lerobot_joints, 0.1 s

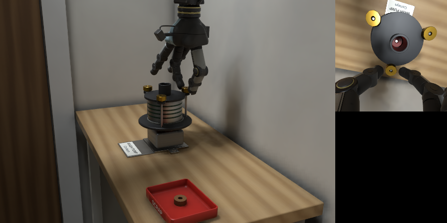R joints 24 28 20 105 -10 49 -84, 688 -77 171, 0 4 -100, 8 100 4, 32, tips 0 -28 176, 30 124 157, 0 27 178, -30 125 157. Torso joints 517. Camera 51 -839 409, 57 76 -31, 80 -60 0
{"j1.pos": 23.9, "j2.pos": 27.9, "j3.pos": 20.5, "j4.pos": 105.4, "j5.pos": -9.9, "j6.pos": 48.6, "j7.pos": -84.3, "grip.pos": 21, "thumb_x.pos": 0.0, "thumb_y.pos": -28.2, "thumb_z.pos": 176.2, "index_x.pos": 30.3, "index_y.pos": 124.3, "index_z.pos": 157.3, "middle_x.pos": 0.0, "middle_y.pos": 26.6, "middle_z.pos": 178.3, "ring_x.pos": -30.3, "ring_y.pos": 124.6, "ring_z.pos": 157.2, "t1.pos": 517.0}

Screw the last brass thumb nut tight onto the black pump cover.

{"j1.pos": 23.9, "j2.pos": 28.0, "j3.pos": 20.6, "j4.pos": 105.5, "j5.pos": -9.9, "j6.pos": 48.4, "j7.pos": -84.7, "grip.pos": 14, "thumb_x.pos": 0.0, "thumb_y.pos": -22.1, "thumb_z.pos": 176.1, "index_x.pos": 30.3, "index_y.pos": 124.1, "index_z.pos": 157.6, "middle_x.pos": 0.0, "middle_y.pos": 20.9, "middle_z.pos": 178.2, "ring_x.pos": -30.3, "ring_y.pos": 124.2, "ring_z.pos": 157.2, "t1.pos": 517.0}
